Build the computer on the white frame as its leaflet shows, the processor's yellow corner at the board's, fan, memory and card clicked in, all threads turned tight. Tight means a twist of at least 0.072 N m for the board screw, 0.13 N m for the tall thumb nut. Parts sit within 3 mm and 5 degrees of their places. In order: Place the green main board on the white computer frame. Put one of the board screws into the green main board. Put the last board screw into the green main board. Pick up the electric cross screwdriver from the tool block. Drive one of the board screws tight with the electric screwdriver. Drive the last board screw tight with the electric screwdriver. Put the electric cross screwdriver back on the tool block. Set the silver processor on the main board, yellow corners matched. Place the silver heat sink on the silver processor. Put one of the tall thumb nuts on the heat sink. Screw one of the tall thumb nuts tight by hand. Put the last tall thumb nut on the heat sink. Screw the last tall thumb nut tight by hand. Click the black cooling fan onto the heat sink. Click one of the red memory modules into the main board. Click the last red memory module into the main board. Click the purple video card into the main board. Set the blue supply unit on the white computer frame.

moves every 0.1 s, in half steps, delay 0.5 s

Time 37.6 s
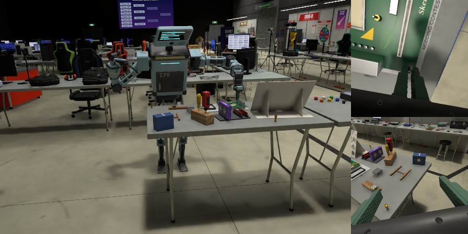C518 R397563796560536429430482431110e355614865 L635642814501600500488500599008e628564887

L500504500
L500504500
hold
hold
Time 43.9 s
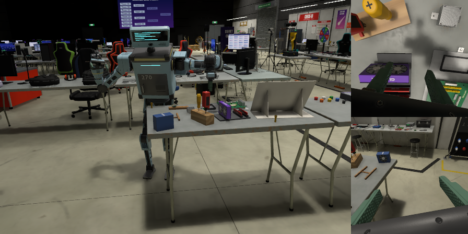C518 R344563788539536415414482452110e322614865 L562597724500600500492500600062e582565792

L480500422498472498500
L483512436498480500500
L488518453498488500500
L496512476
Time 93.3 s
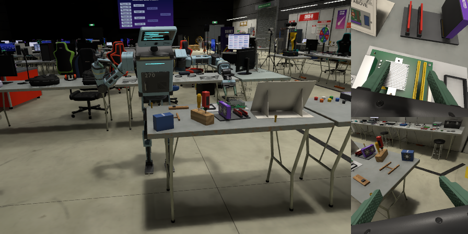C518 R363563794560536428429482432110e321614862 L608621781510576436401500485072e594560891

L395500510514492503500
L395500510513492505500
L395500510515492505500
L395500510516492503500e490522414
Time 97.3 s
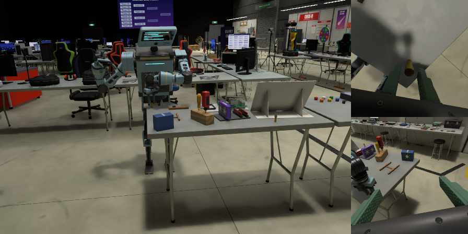C518 R363563794560536428429482432110e321614863 L445641793501600500417500444032e522588802

hold
hold
hold
hold
L500496500
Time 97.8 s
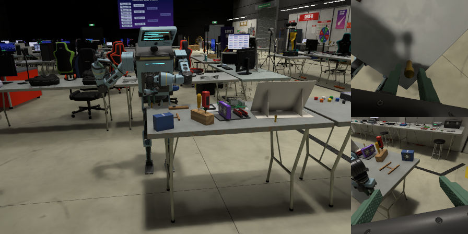C518 R363563794560536428429482432110e321614863 L445642793500600500417500444017e522588802

L500490500
L500484500
L500480500
L503472499
L505464498500498500500
L522460491500490500500
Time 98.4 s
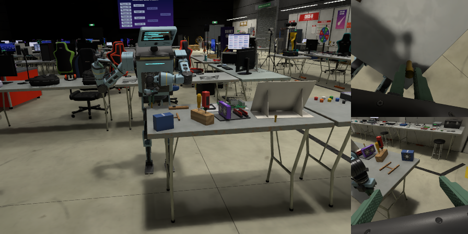C518 R363563794560536428429482432110e321614863 L445641793500600500417500444016e522587802

L546460482500482500500
L571464478502478501500
L589472476502474501500
L598478475500472500500
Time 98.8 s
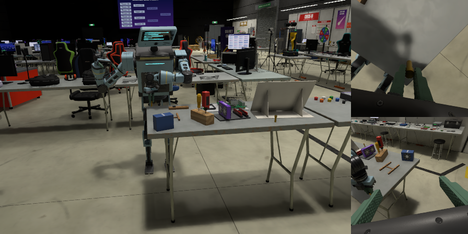C518 R363563794560536428429482432110e321614863 L445635793500600500417500444016e522584801

L600484476501474498500
L601486478501474498500
L602490481501474498500e583484540
L602492481500476500500
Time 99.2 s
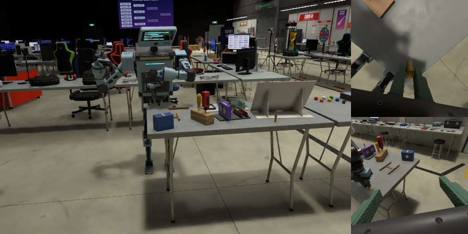C518 R363563794560536428429482432110e321614863 L457628789500600500425500433016e535581803

L603492479500478500500
L602494481501478498500
L601494483501476498500
L603494483500476500500
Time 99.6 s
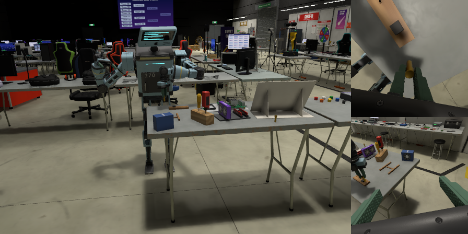C518 R363563794560536428429482432110e321614863 L482624784500600500443500418016e554578811

L605496484500478500500
L605496486501478498500
L603496485501478498500e542482551
L603496485498478499500
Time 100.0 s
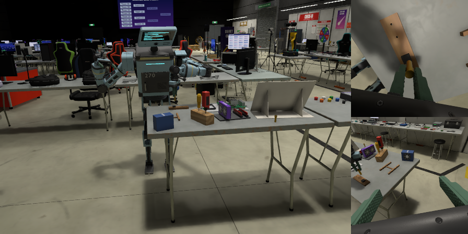C518 R363563794560536428429482432110e321614862 L505622780500600500458500409016e569576822

L603496485498478499500
L604498488500478500500
L604496488500478500500
L604496488501476498500
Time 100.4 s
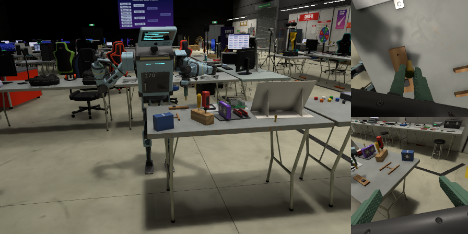C518 R363563794560536428429482432110e321614863 L528621777500600501474501403016e579574834

L604498488501476498500
L604498488499478497500
L605498490498478499500
L604500492500476500500
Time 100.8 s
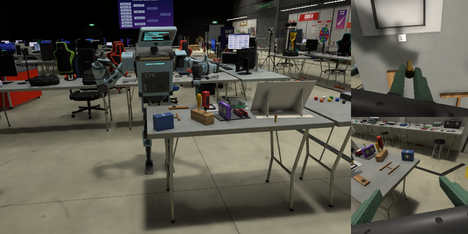C518 R363563794560536428429482432110e321614862 L551621774499600500490500400016e585572843

L606502493501474498500e502490505
L604502492499476497500e501488498
L604500492498476499500
L604504494500474500500
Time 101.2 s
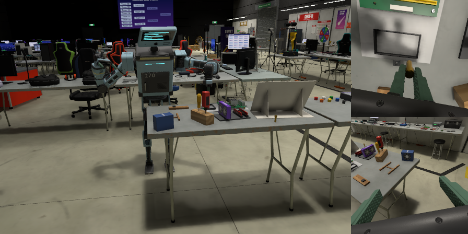C518 R363563794560536428429482432110e321614862 L574620772500600500508500400016e587570848

L601506497501472498500
L590512498499474497500
L577518499499478497500
L555526500501482498500
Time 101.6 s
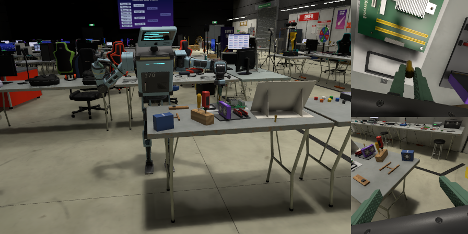C518 R363563794560536428429482432110e321614863 L597621771500600500527500404016e587569848

L532530501501488498500
L515526501
L504512501500498500500
hold
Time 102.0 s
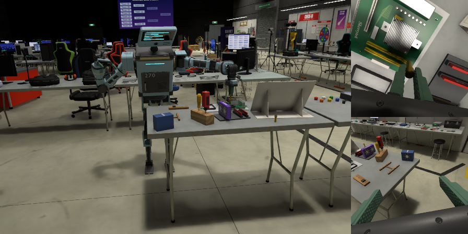C518 R363563794560536428429482432110e321614863 L617623772500600500545501411016e584569842

hold
L499500497
hold
L498502499
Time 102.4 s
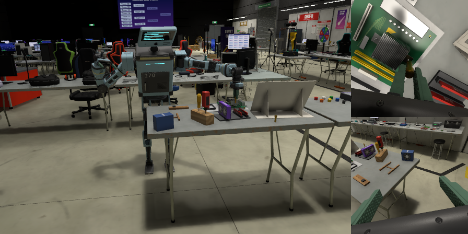C518 R363563794560536428429482432110e321614863 L621628772500600501550501413016e583571839

L495504502
L493506502
L496506501
L498508499
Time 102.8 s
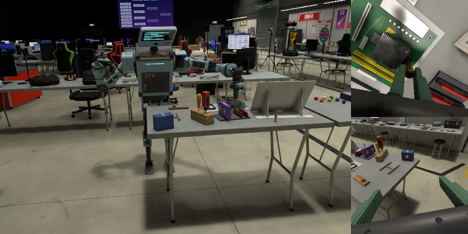C518 R363563794560536428429482432110e321614863 L621628772500600501550501413016e583571838

L500506500
L500504500
L500504500
L500504500
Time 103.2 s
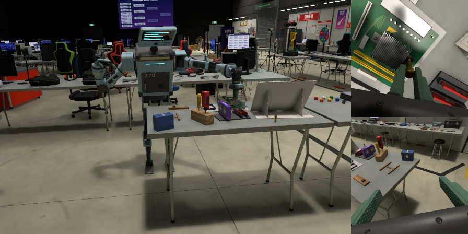C518 R363563794560536428429482432110e321614863 L620630772500600501550501413016e583571839

L500504500
L500504500
L500506500
L500506500
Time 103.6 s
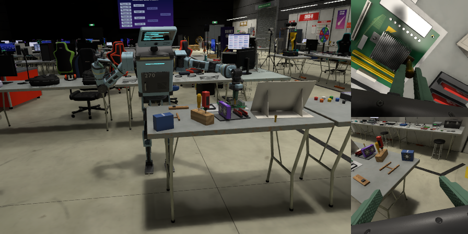C518 R363563794560536428429482432110e321614863 L620631772500600501550501413016e583572839

L500506500
L498504499
hold
hold
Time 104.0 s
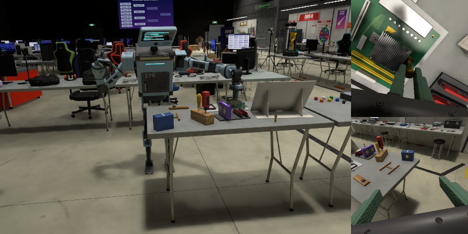C518 R363563794560536428429482432110e321614863 L620632772500600501550501413016e583572839

L498504499500542500500
L498504499500586500500
L498504499500602500500
L498504499500604500500
L498504499500604500500
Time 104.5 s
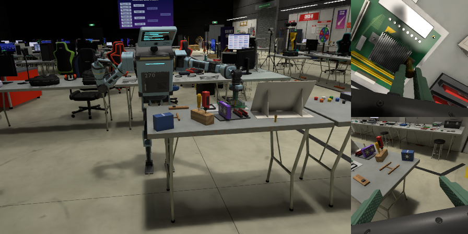C518 R363563794560536428429482432110e321614863 L620632772500600501547501412016e583572839

L498504499500602500500
L498504499500602500500
L500506500500604500500
L500506500500604500500
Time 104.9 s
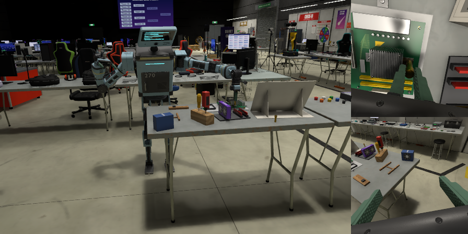C518 R363563794560536428429482432110e321614863 L620632772500600500474500404016e583572839

L500504500502602501500
L500506500502602501500
L499506502500604500500
L499506502500604500500
